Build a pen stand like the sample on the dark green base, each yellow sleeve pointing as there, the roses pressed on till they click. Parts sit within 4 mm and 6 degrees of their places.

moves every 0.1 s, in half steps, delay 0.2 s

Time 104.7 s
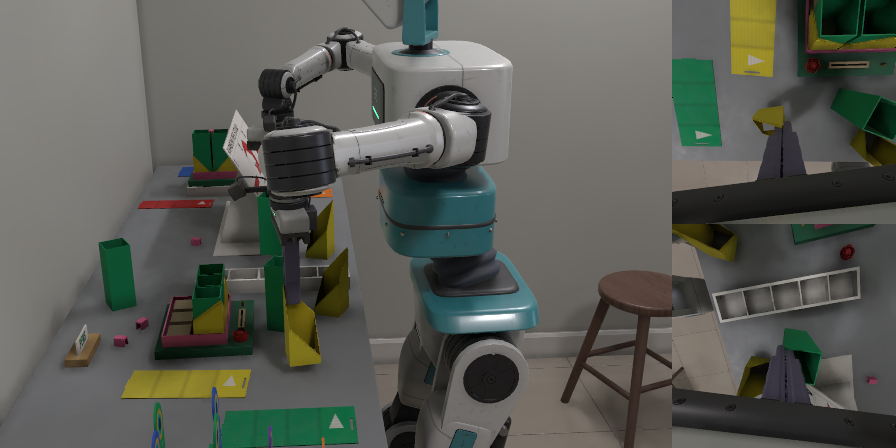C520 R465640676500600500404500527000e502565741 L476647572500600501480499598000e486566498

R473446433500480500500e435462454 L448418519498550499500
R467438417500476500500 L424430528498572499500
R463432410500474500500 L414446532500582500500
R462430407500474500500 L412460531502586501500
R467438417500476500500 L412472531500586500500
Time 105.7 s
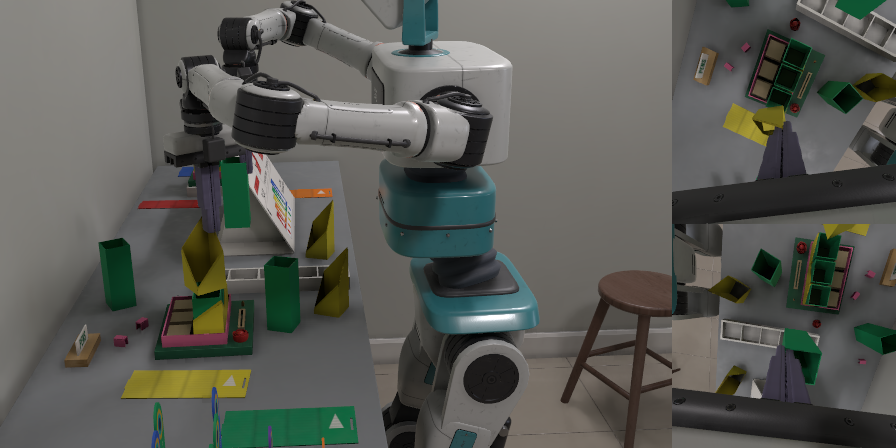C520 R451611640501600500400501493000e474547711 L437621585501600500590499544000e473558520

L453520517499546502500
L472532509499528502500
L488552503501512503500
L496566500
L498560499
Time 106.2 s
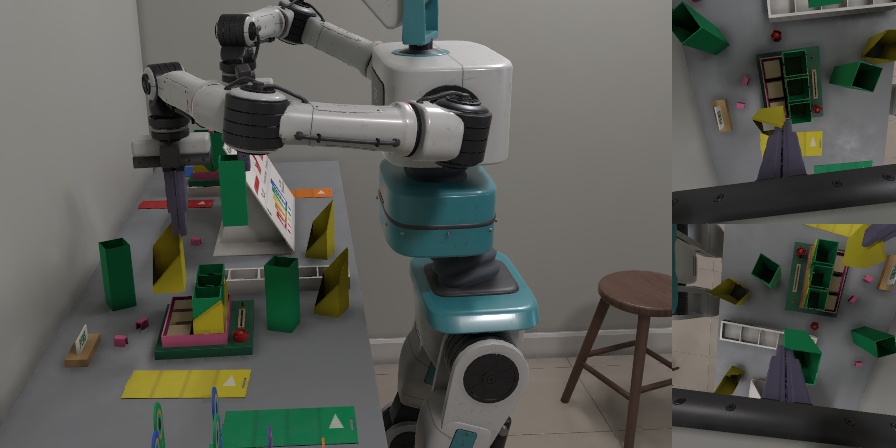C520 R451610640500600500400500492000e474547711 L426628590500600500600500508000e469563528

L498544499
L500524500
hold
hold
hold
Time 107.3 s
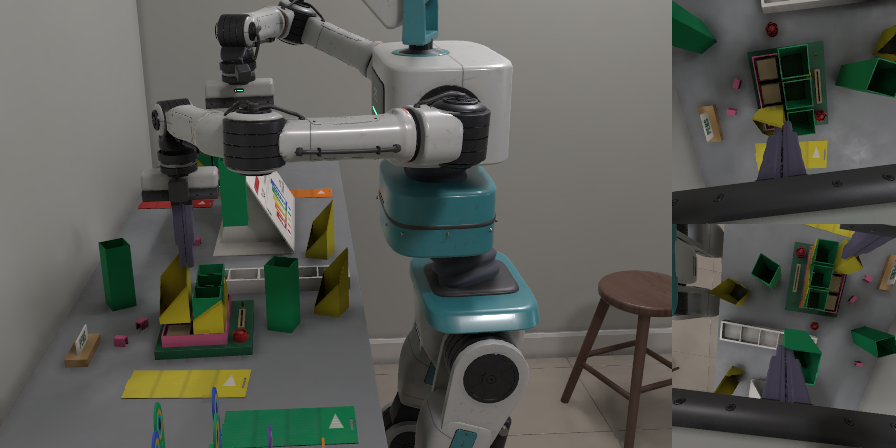C520 R451611640500600500400500492000e474547711 L429642591500600500600500509000e469569527

L504516500
L503516499
L499512497
L497508497
L497504497
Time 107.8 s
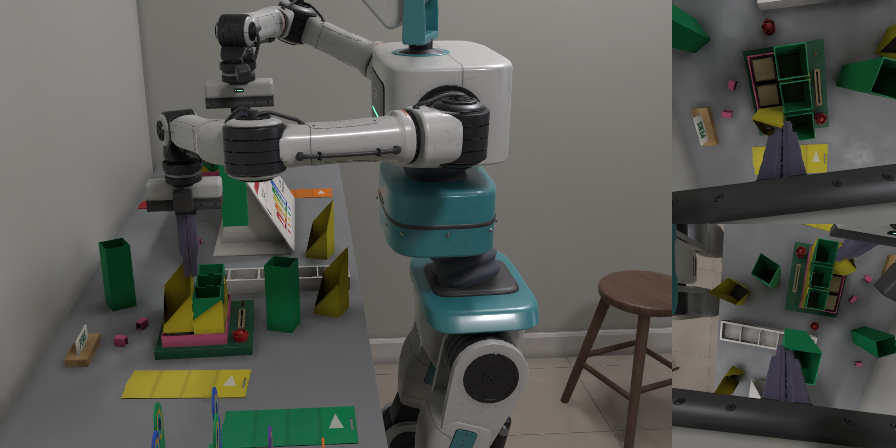C520 R451611640500600500400500492000e474547711 L430646591500600499600500508000e469571527

L497504497
L497508497
L499512497
L500514500
L502514501
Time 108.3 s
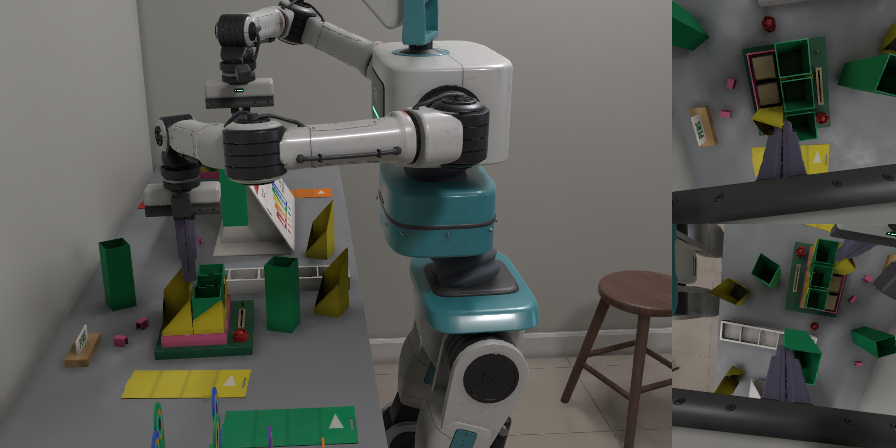C520 R451611640500600500400500492000e474547711 L429648590500600500600500508000e469572527

L502512501
L500510500
hold
hold
hold
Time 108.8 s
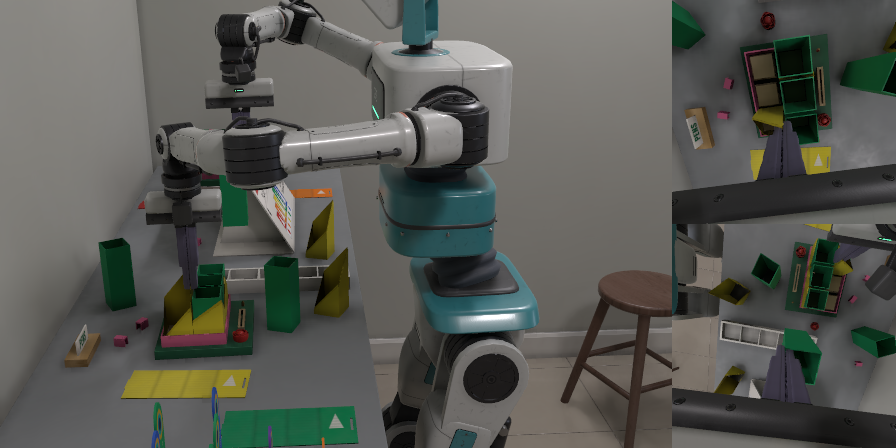C520 R451611640500600500400500492000e474547711 L429651590500600500600500509000e469574527

L502500501500500500513
hold
L500500500
hold
hold
hold
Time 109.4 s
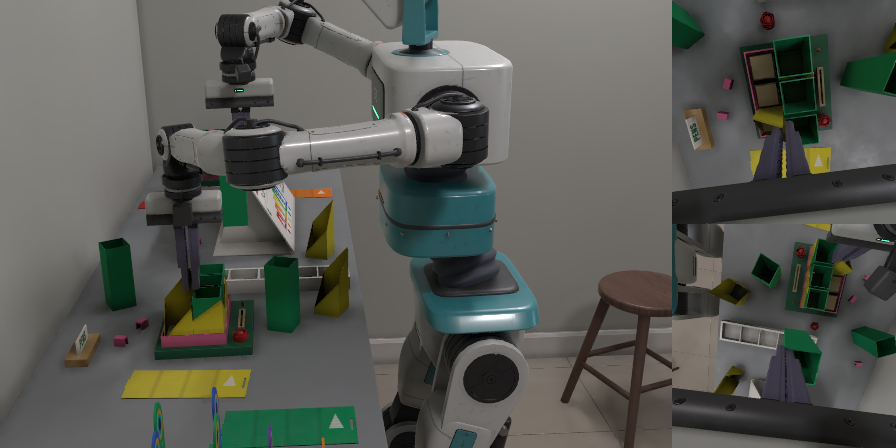C520 R451611640500600500400500492000e474547711 L430651590500600499600500509013e469574527

R499494506 L500490500
R501486518 L500476500
R502474536 L500458500
R503460552e533490539 L500444500
R502446569e544488548 L503444503500498500500
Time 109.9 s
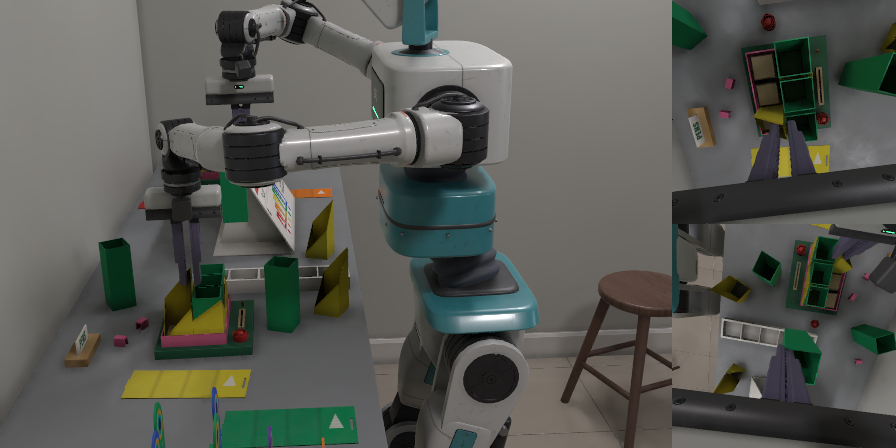C520 R451609642500600500400500492000e475547712 L430648590500600500600500508013e469573527

R504436585e551494553 L512458507500496500500
R504430594500500500500e554498552 L530476516500488500507
R504428594e551500547 L551490529500476500500
R503434587e544498535 L572500540500466500500
R504444576e541488525 L591506551501458498500
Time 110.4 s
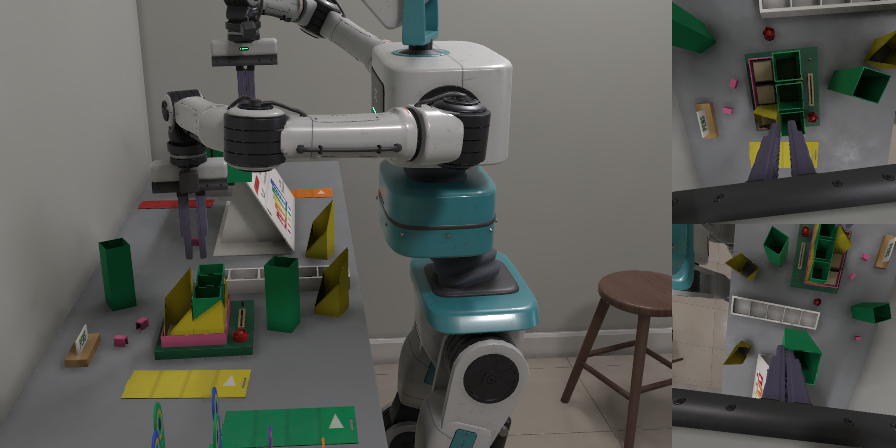C520 R452590666500600499400500492000e490545728 L436637593500600500598500518013e469566526

R502456560e537482516 L601510558501452498500
R501468542e528482510 L607512560500450500500e490490537
R502480525e518486504 L609514559500448500500
L609514561501448498500
R499500502 L607512560501448498500
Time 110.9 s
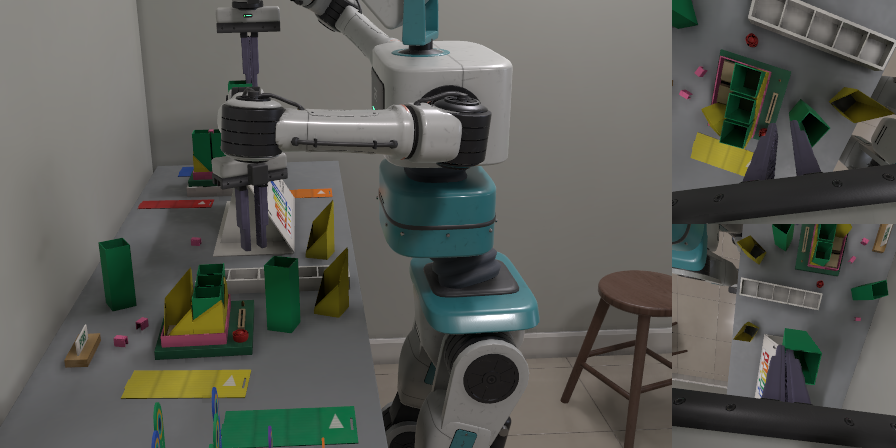C520 R453579681500600499400500492000e499542732 L463639609499600500581501558020e467564534

L607510560501448498500
L600508555501452498500
L586504547501458498500
L566500538501468498500
L547498527500476500500
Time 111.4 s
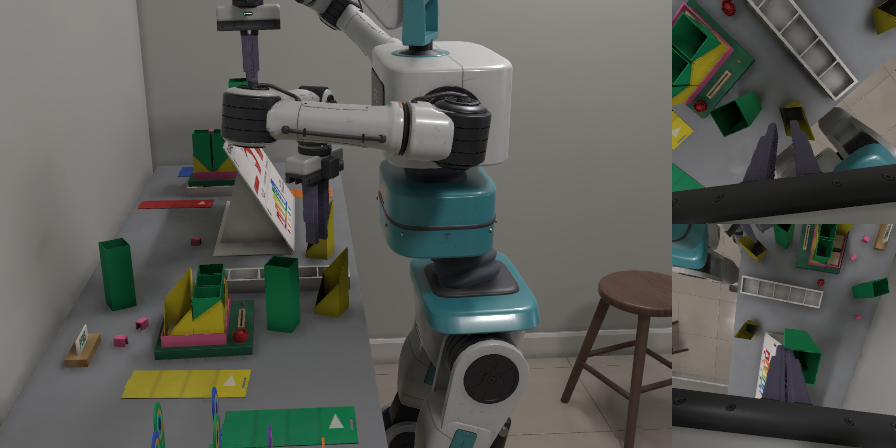C520 R453579681500600500400500492000e499541732 L491642624500600500548500588020e465564554

L528498517500486500500
hold
L502500501
hold
hold
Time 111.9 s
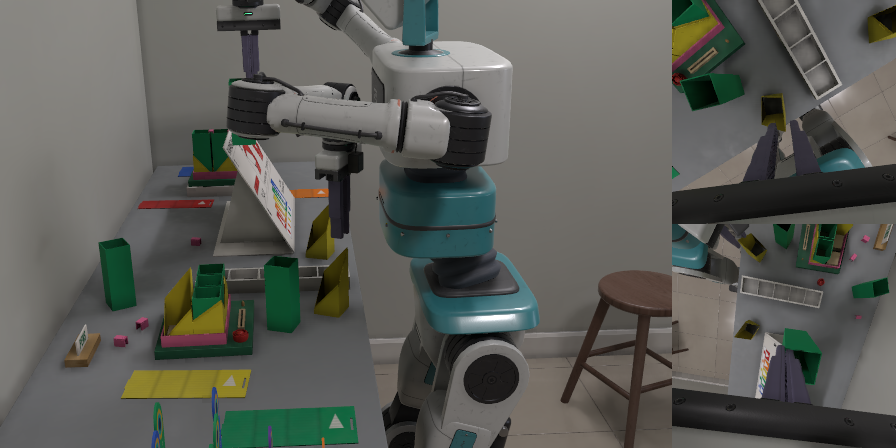C520 R452579681500600500400500492000e499541732 L497642628500600500537500593020e466564561

L500512500
L499524502501498498500
L499532502
L497536501
L498538499
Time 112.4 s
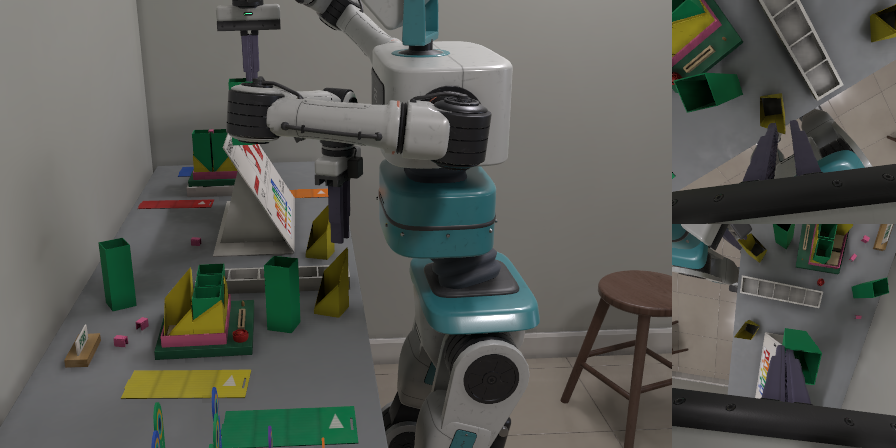C520 R453579681500600500400500492000e499541732 L497645628501600500537500593020e466566561

L500536500
L500532500
L500528500500500500480
L500516500
L500504500
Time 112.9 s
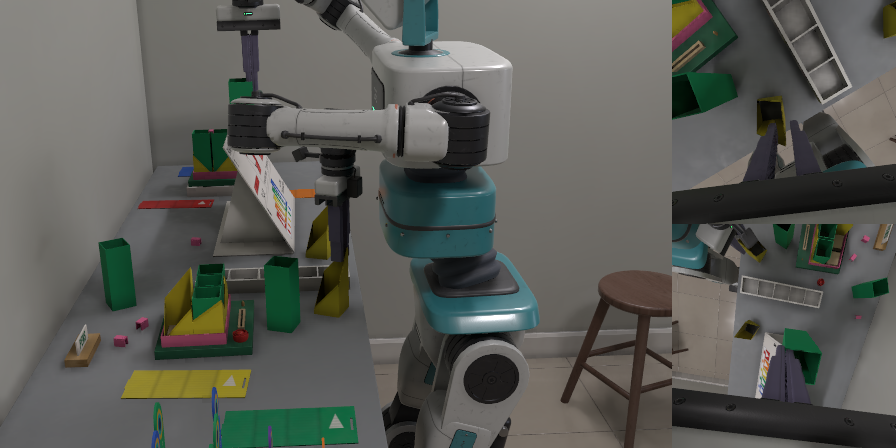C520 R453579681500600500400500492000e499541732 L497655628501600500537500593020e466572562

L500500500
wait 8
L500498500
L500490500
L500478500
L500462500
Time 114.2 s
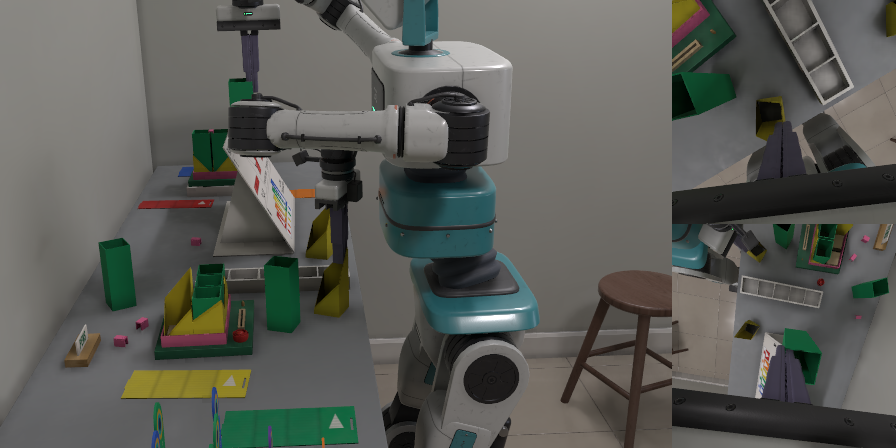C520 R452579681500600500400500492000e499541732 L497656628501600500537500593000e466571562

L500448500
L500426500
R499500497 L500406500
R497504483 L500400500
R491510465 L498404499
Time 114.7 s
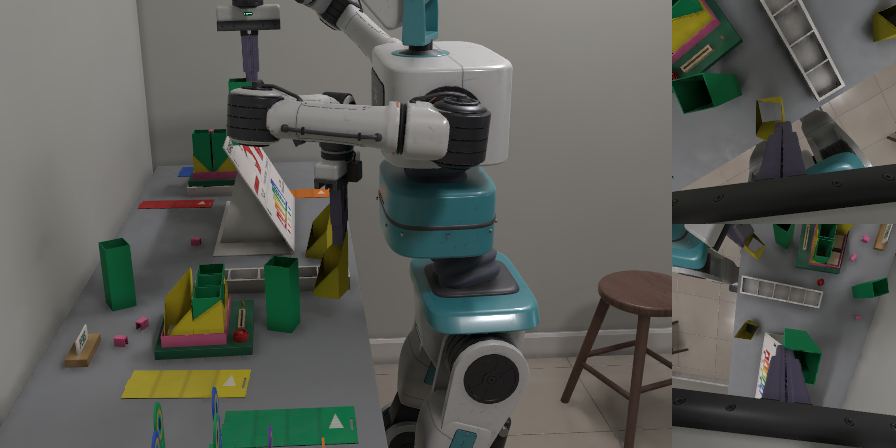C520 R452579681500600500400500492000e499541732 L497641628500600500537500593000e466563560

R485520439 L497422492500500500500
R478528416 L493442482
R474534396e445476441 L483462455
R469538381e440476428 L473474427
R470540375e437482415 L464486403
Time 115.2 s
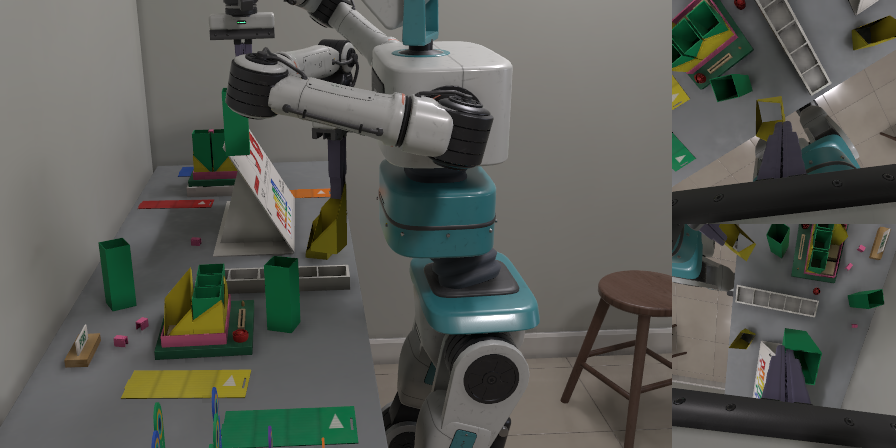C520 R449584666500600500400500492000e489537722 L496619626500600501537499593000e467553553

R469540373e440488408 L458498387
R468538374e443494401 L456504382
R469540377e449502397 L456508382
R469540377e456510393 L456514382
R468540374e461516385 L456518382
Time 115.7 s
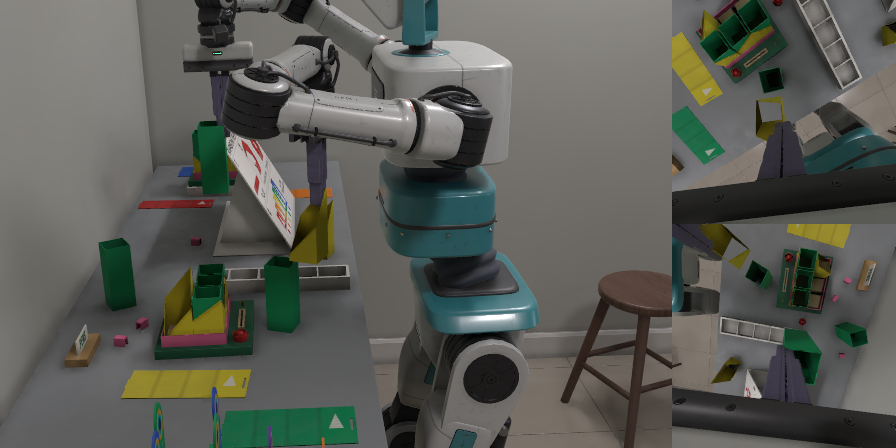C520 R440595632501600501400501492000e472534695 L485617597500600501537499593000e473558519

R468540374e469522381 L456520382
R468538379e481528380 L456522382
R470534390e491530387 L457526385
R474530405 L457530385
R481522430 L456534387
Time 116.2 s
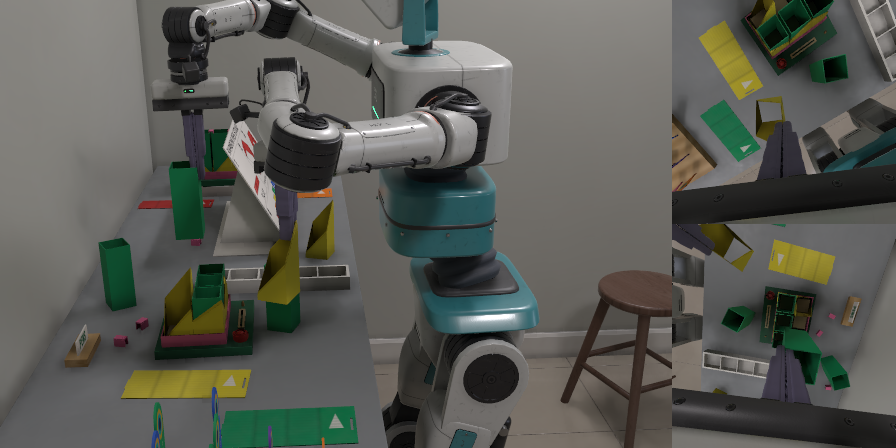C520 R433605602501600501400501492000e466539668 L475622568501600501537499593000e489566495

R487514455 L458540392
R492506479 L464542408
L471542426
R497498501497500501500 L482538453
L490532474
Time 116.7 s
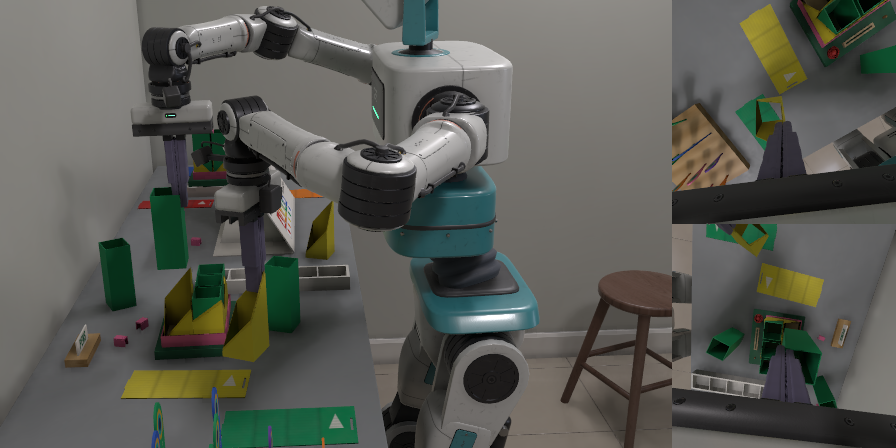C520 R429610585500600501400500492000e466546649 L463633536501600501537499593000e513573479

L496518489
L499506497
hold
L499500502
hold
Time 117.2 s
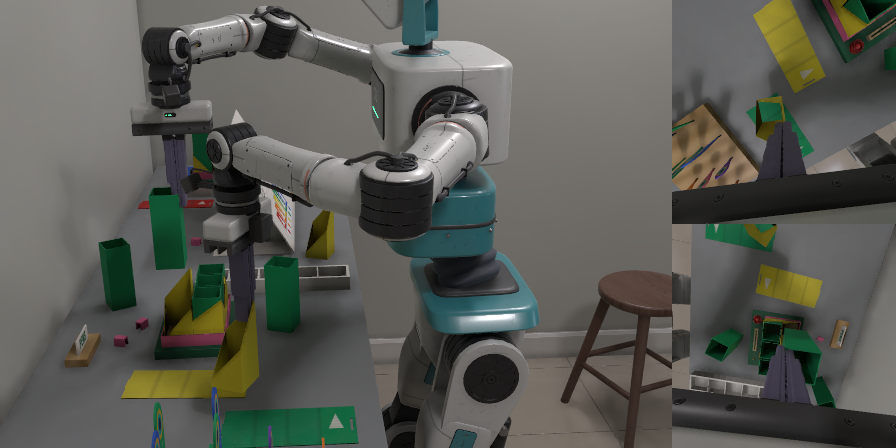C520 R429610585500600499400500492000e466545650 L461639531501600500537500593000e515575478

hold
R501514498502500501500
R501528498
R501532498
R500530500
R503532503
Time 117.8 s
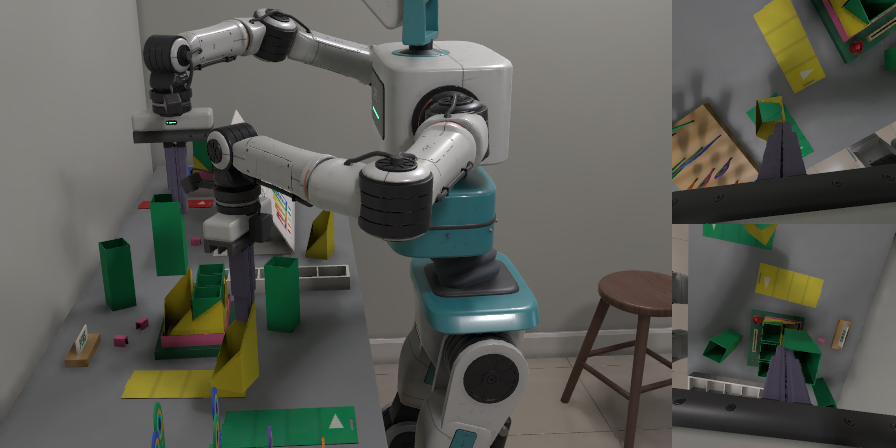C520 R429615584500600500400500492000e465547650 L461639531500600500537500593000e514575478

R505536509
R505540509
R505542509
R505540504
R502538501
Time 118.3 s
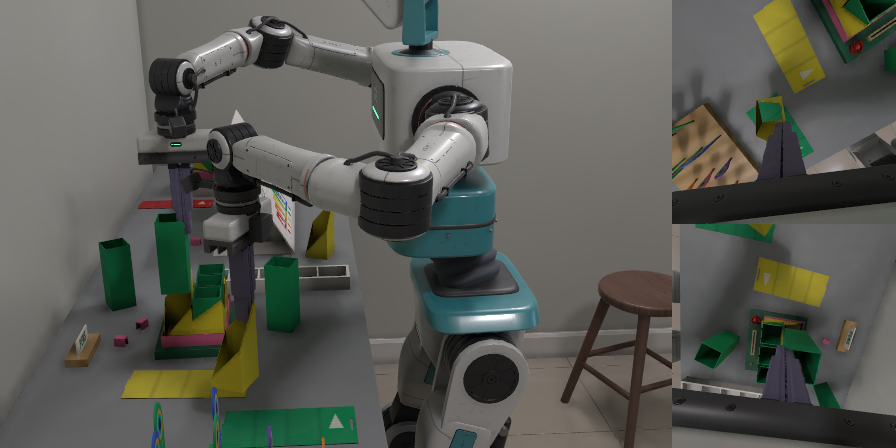C520 R430624586500600500400500492000e464550652 L461639531500600500537500593000e514575478

R500540500
R500542500
R501540498
R499536497
R497530497
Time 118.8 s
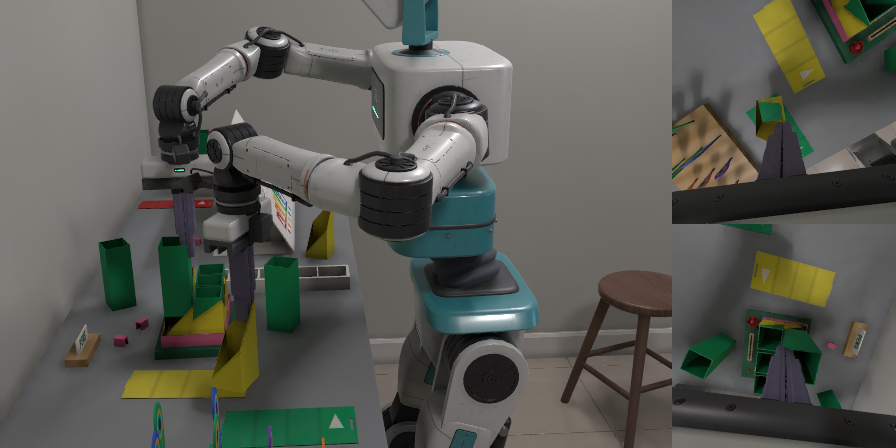C520 R430635586500600500400500492000e462555653 L461639531500600500537500593000e514575478

R497524497
R497520497
R499518497
R498516499
R498516499
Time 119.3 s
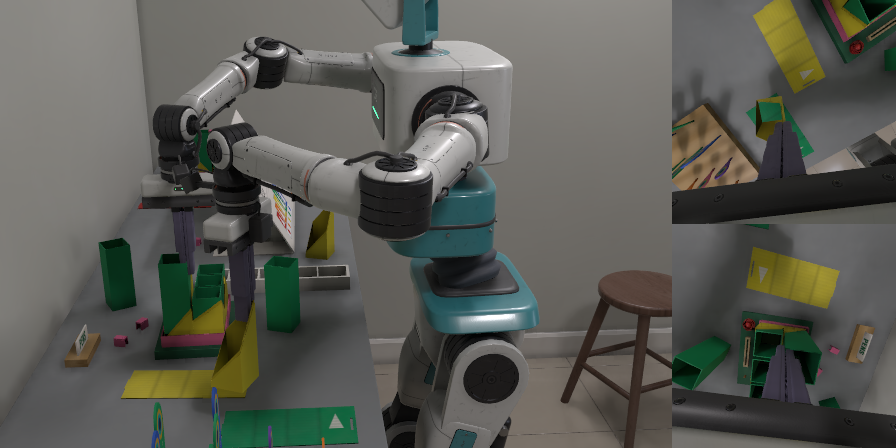C520 R430643585500600500400500492000e462561651 L461639531500600500537500593000e514575478

R500516500
R502516501
R500514500
R500510500
hold
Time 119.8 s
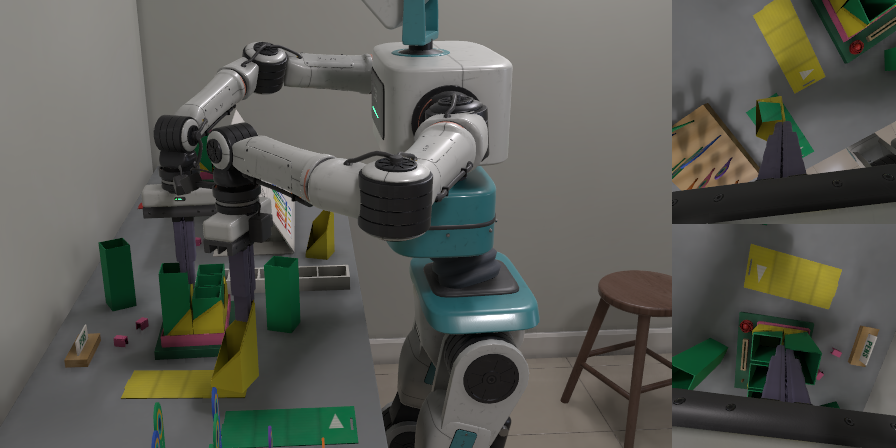C520 R429647585499600500400499492000e461562651 L461639531500600500537500593000e514575478

hold
hold
R500500500500500500513
hold
hold
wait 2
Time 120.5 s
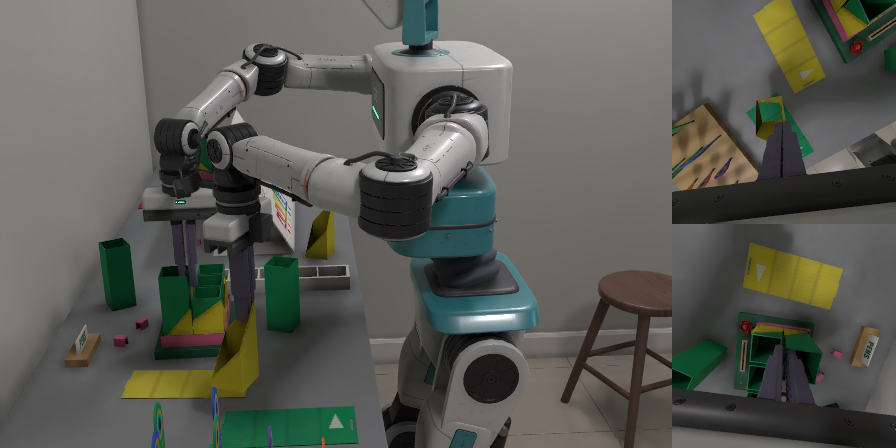C520 R429648585499600500400499492013e461563651 L461639531500600500537500593000e514575478

hold
R500492500
R500478500
R500462500
R500452500
R507456503500502500500
R520472509500506500500e501472513
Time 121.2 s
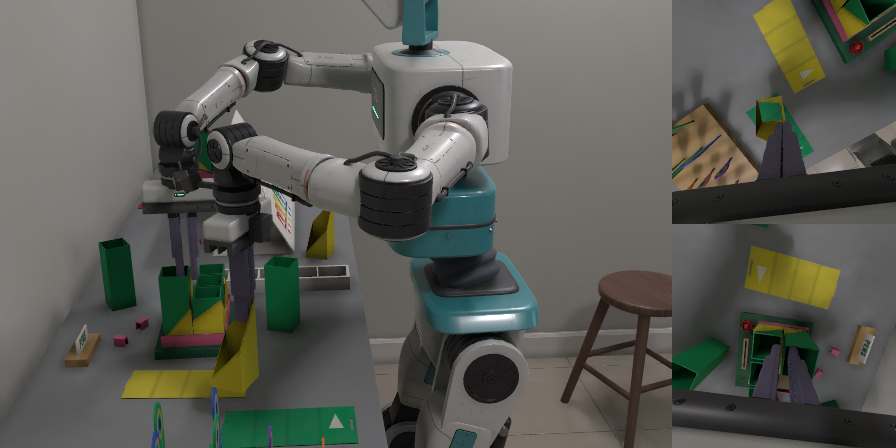C520 R429642585499600500400499492013e462559652 L461639531500600500537500593000e514575478

R539488520501510498507e500470529
R560500529501514498500 Le501492498
R580508536500518500500 L499490502500502500500
R597514543500522500500 L497474507500504500500
R605516549501524498500 L490456522499510502500
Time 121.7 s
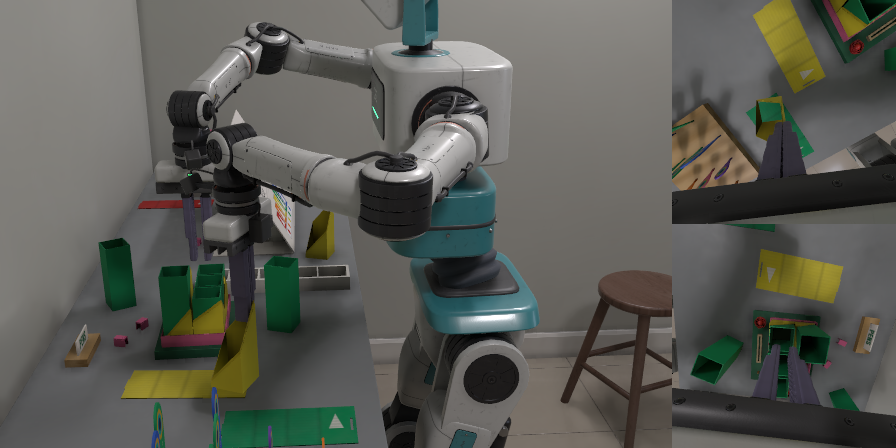C520 R437637589500600500400500499013e462553658 L461639531501600500537500593000e514574478

R607514550501526498500 L479442543499520502500
R598512545501524498500 L465438565500530500500
R586508538499520497500 L454438589501540498500
R566504529499516497500e509478515 L448444604500546500500
R545500522501510498500e508480506 L445450609499550502500
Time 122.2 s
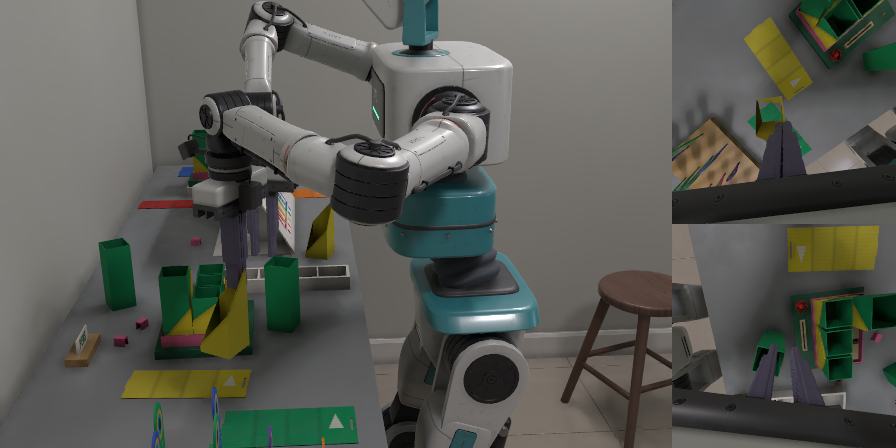C520 R467640602499600500403499523020e464543672 L455625543500600500553500584000e499569487

R529500513501506498500 L444458611500550500500
R514500504 L441464614500552500500e422470601
L440472616500552500500e438454606
L442476616501552503500e445462614
L444484611501550503500e458478610
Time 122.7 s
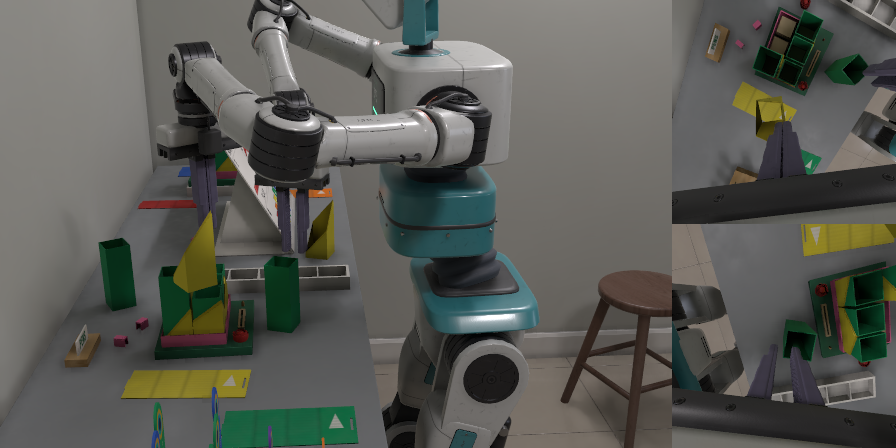C520 R476641606500600500405500530020e465540673 L440613573501600500587499550000e476560514

L447496601501546503500e466492605
L456510579501536503500
L470526552501524503500
L483548528501514503500
L493568510
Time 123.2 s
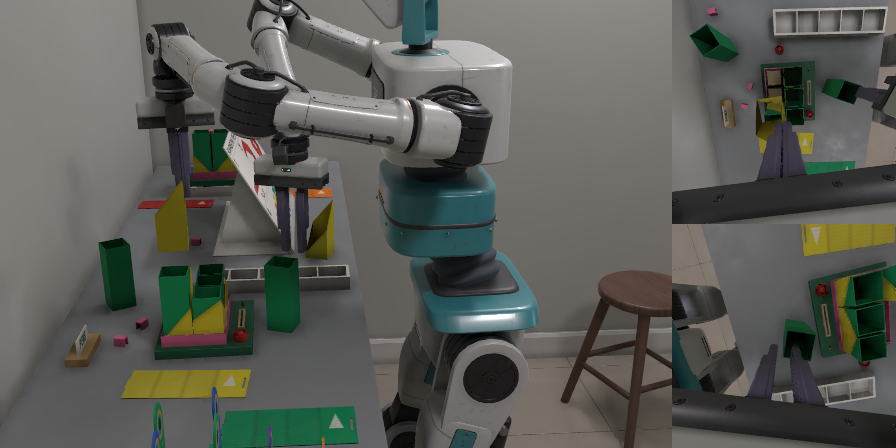C520 R476641606500600500405500530020e465540673 L427611599501600499599499512000e467558539

L497584501502500501500
L498592499
L498582499
L500560500
L500536500
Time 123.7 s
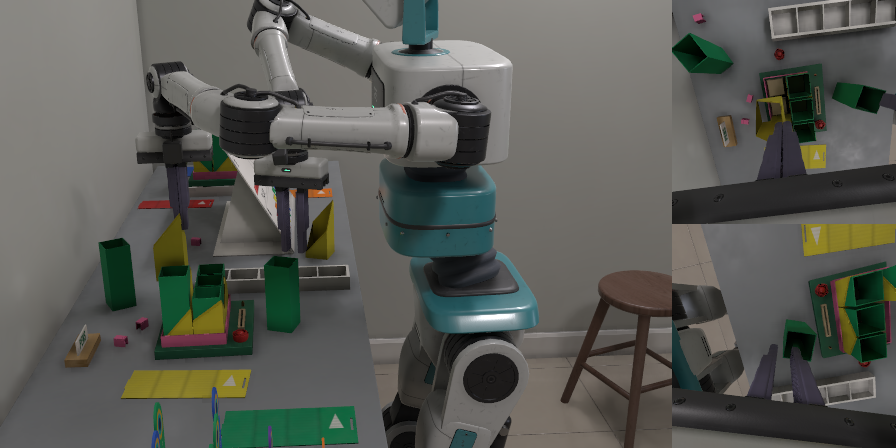C520 R476641606500600500404500530020e465540673 L425632602500600500600500508000e466569539

hold
L500502500
hold
hold
R500514500 L511508490
R500528500 L520518480
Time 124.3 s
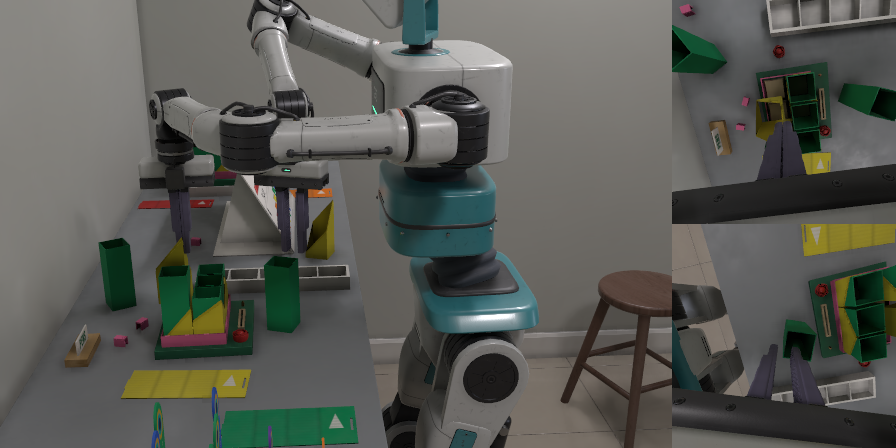C520 R476641606500600500405500530020e465540673 L425638602500600500600500508000e466571539

R501536498 L516522483
R501538498 L509518495
R500536500 L506516501
R500532500500500500480 L507516499
R498518499 L505516498
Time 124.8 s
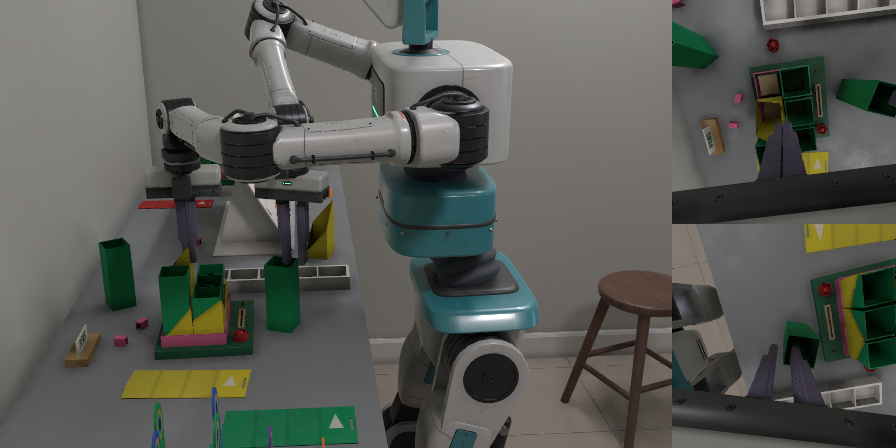C520 R476649606500600500404500530020e463545670 L429643599500600500600500508000e467574534

R500506500 L503516499
L498512499
L496508498
L496504498
L498504499
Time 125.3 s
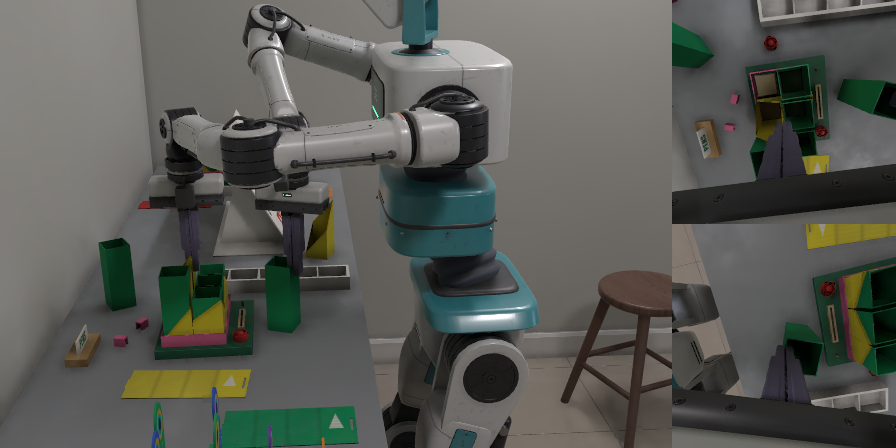C520 R476652606500600500404500530000e463546669 L429647598500600500600500508000e467575534

L497506501
L499512502
L500514500
L501516498
L500512500
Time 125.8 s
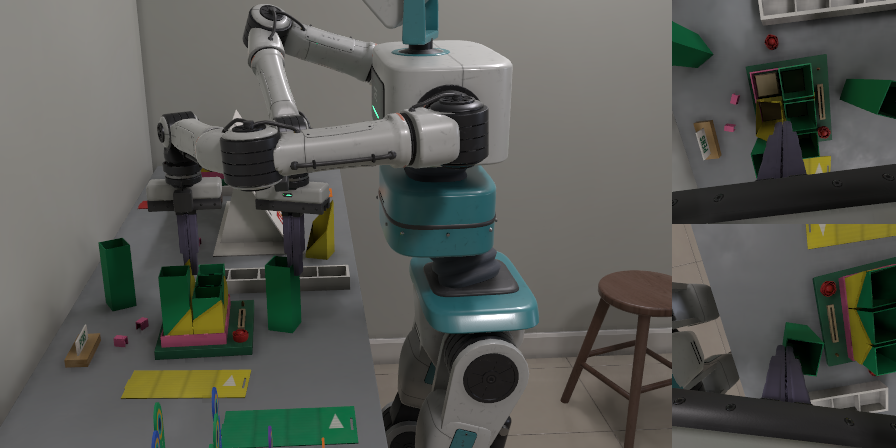C520 R476652606500600500404500530000e463546669 L429649599500600500600500508000e467577534

L500508500
L500504500
hold
hold
L500500500500500500513
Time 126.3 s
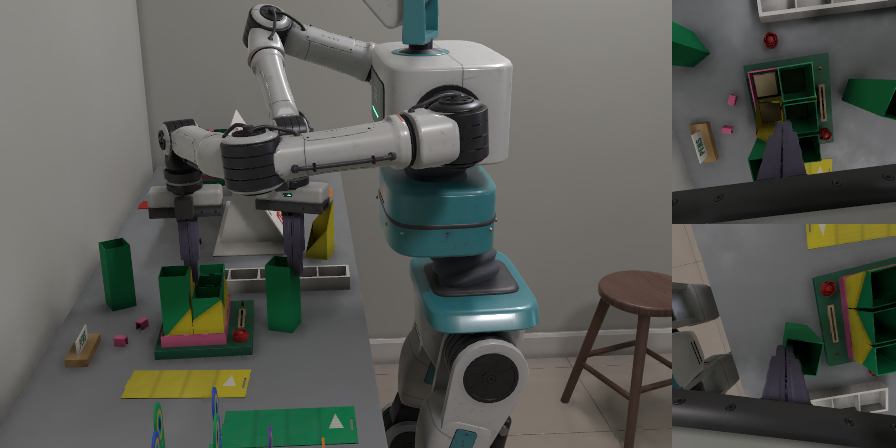C520 R476652606500600500404500530000e463546669 L429651598500600500600500508000e467578534

hold
hold
hold
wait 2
L500496500
L500482500
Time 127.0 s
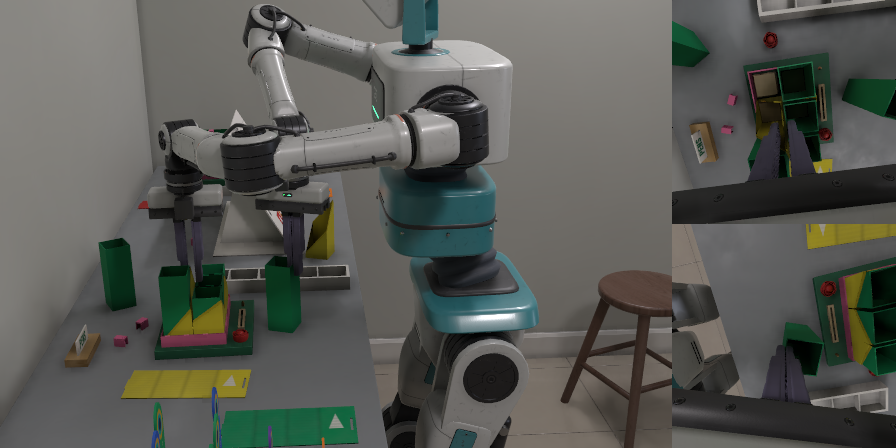C520 R476652606500600500404500530000e463546669 L429651598500600500600500508013e467578534

R500498500 L500464500
R500490500 L500444500
R500480500 L501434498
R500468500 L503444488
R500454500 L505464474
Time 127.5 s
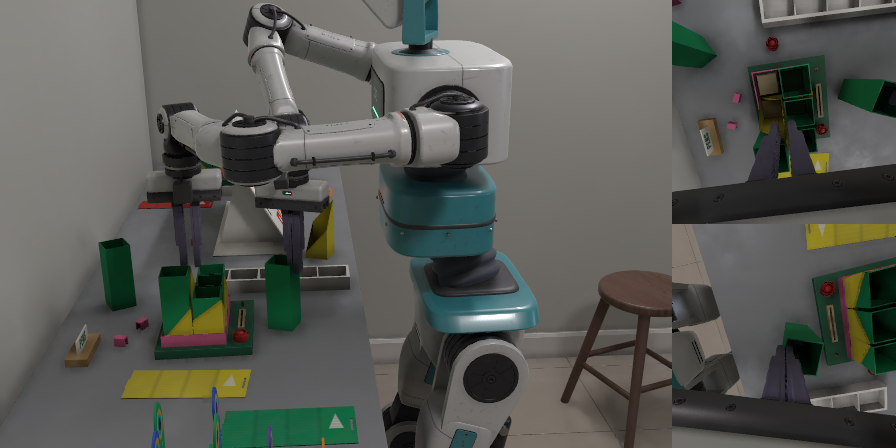C520 R476650606500600500404500530000e463545670 L429640598500600500600500508013e467572534

R496434498 L511480446
R490418498 L515488417
R472406499502494501500 L520494391
R451402498500488500500 L525498375
R430412495500484500500 L525502369
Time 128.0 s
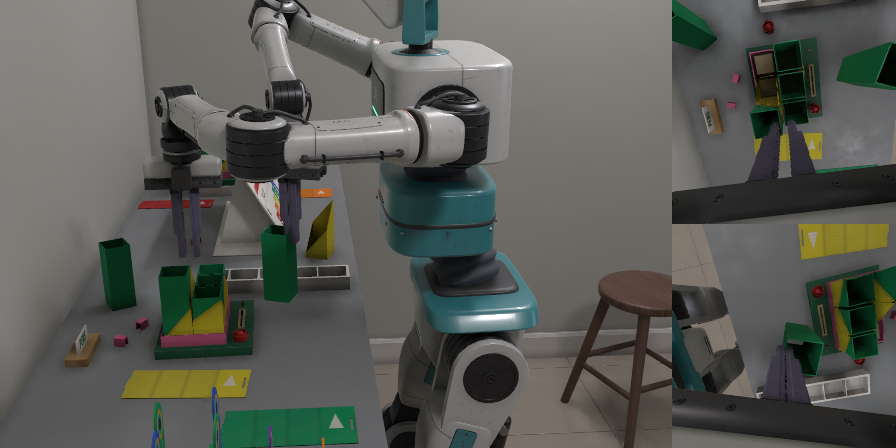C520 R473631606500600500404500528000e467537676 L432634580499600500600501508013e473570517

R415424495500482500500e507492505 L525504369
R402438494503478499500e501498492 L525504369
R396450493502476501500 L525504369
R394464492500476500500 L523504368
R398476494500476500500e494514484 L523504368e583498441
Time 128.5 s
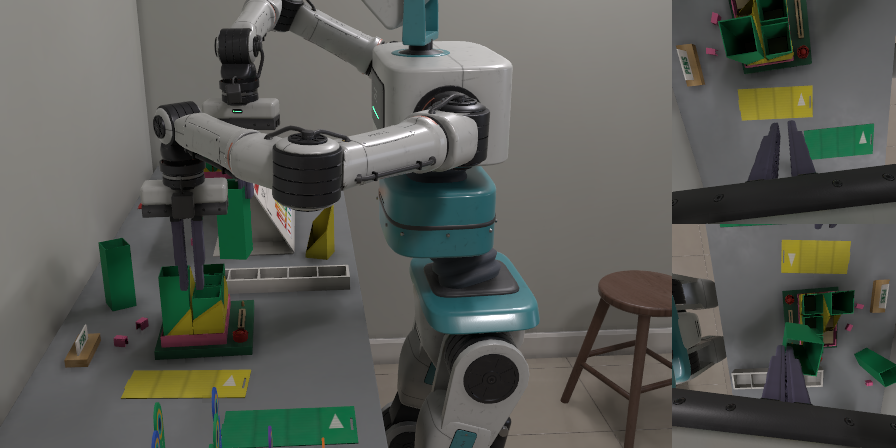C520 R449611605500600500400500510000e467536677 L439635545499600500600501508013e493571491

R410490495499480502500e489520467 L525502369e581496450
R430502495501484503500 L524498371e577500460
R455514498501490503500 L523496383e566502470
R477518498 L518494401
R491514500501498503500 L514494430
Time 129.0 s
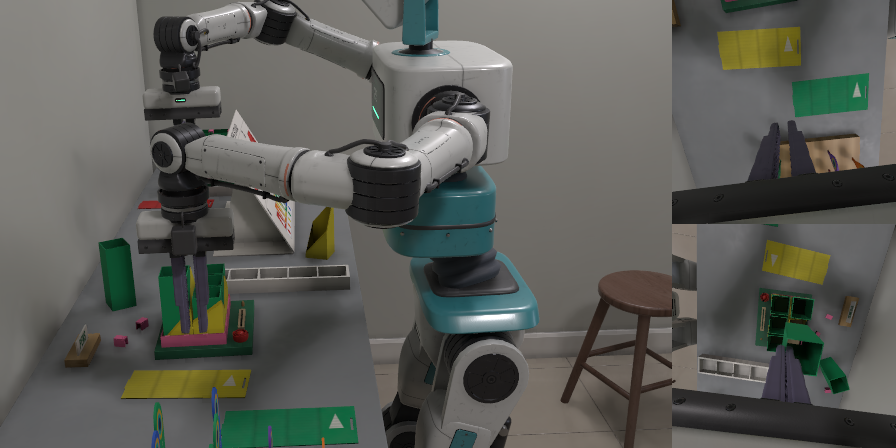C520 R429608603501600500400501494000e465541670 L445635512500600500600500508013e511571480

L509496454
R500502500499500502500 L504498476
R500500500
hold
hold
